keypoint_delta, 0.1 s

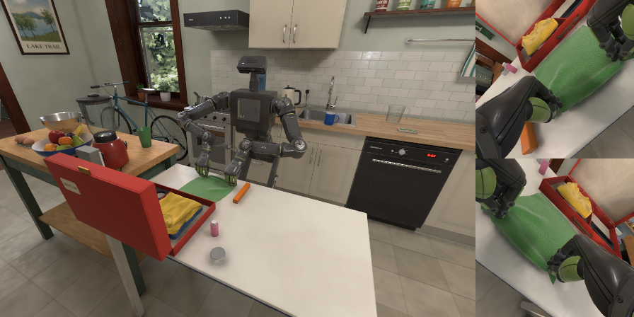R -181 654 1068, 0 100 -3, -28 -3 -96, 0, tips 15 40 124, 22 49 125, 4 48 126, -13 47 122, -28 49 109. L -37 655 990, -2 100 -2, 61 3 79, 0, tips 14 -47 122, 22 -50 125, 4 -46 125, -12 -47 122, -28 -50 110. Base. Camera 1469, 0 45 89, 100 -1 0

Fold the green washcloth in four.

R499503500500500501500500501t508544473i496475486m501485491r500500500l500500500 L499503499501500500501500500t507465476i496525486m501512492r500500500l500500500 B500500500
